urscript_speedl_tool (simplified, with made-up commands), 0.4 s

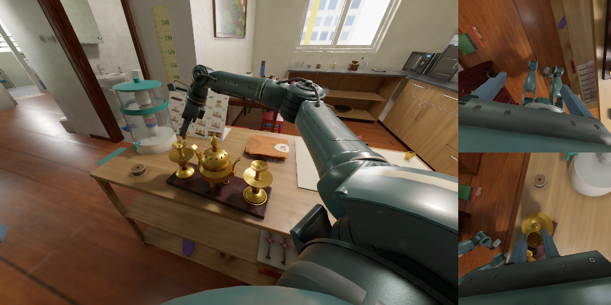R -175 276 519, -46 89 -6, -11 1 99, 29. L -299 162 44, 0 100 0, 80 0 60, 110. Base. Head -37 36. Camera 517, 0 59 81, 100 0 0

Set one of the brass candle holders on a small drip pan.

right: speedl(in_tool([-0.010, 0.000, 0.022, -0.01, 0.02, 0.00]), a=5)
right: rq_move(205)
left: speedl(in_tool([0.000, 0.000, 0.000, 0.00, 0.00, 0.00]), a=5)
left: rq_move(0)
set_base([0.000, 0.000, 0.000])
set_head([0.00, 0.00])
